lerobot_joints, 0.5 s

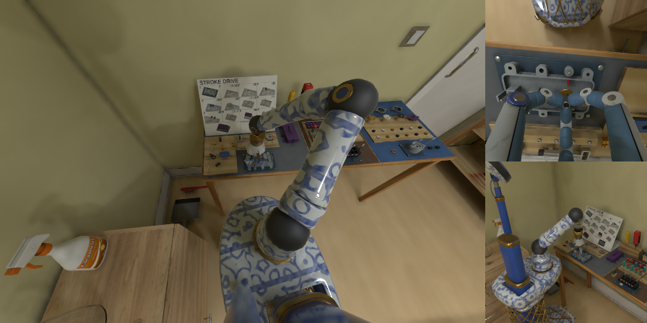R joints 51 47 55 122 -59 44 -12, 442 -40 20, 0 0 -100, 56 83 0, 8, tips 0 -12 132, 10 6 133, -11 6 132. Torso joints 528. Base. Head -14 57. Camera 8 134 728, 52 -13 -84, -25 -97 0
{"j1.pos": 50.7, "j2.pos": 47.3, "j3.pos": 54.7, "j4.pos": 121.9, "j5.pos": -59.3, "j6.pos": 44.0, "j7.pos": -12.5, "grip.pos": 6, "thumb_x.pos": 0.0, "thumb_y.pos": -11.8, "thumb_z.pos": 132.3, "index_x.pos": 10.4, "index_y.pos": 5.8, "index_z.pos": 133.1, "middle_x.pos": -10.6, "middle_y.pos": 6.1, "middle_z.pos": 132.4, "t1.pos": 527.6, "forward.pos": 0.0, "left.pos": 0.0, "turn_left.pos": 0.0, "pan.pos": -14.4, "tilt.pos": 57.3}

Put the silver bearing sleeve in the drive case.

{"j1.pos": 49.6, "j2.pos": 48.1, "j3.pos": 53.3, "j4.pos": 121.8, "j5.pos": -60.6, "j6.pos": 43.0, "j7.pos": -11.5, "grip.pos": 0, "thumb_x.pos": 0.0, "thumb_y.pos": -9.5, "thumb_z.pos": 131.4, "index_x.pos": 7.2, "index_y.pos": 3.2, "index_z.pos": 131.3, "middle_x.pos": -7.3, "middle_y.pos": 4.4, "middle_z.pos": 130.5, "t1.pos": 527.6, "forward.pos": 0.0, "left.pos": 0.0, "turn_left.pos": 0.0, "pan.pos": -14.5, "tilt.pos": 57.3}
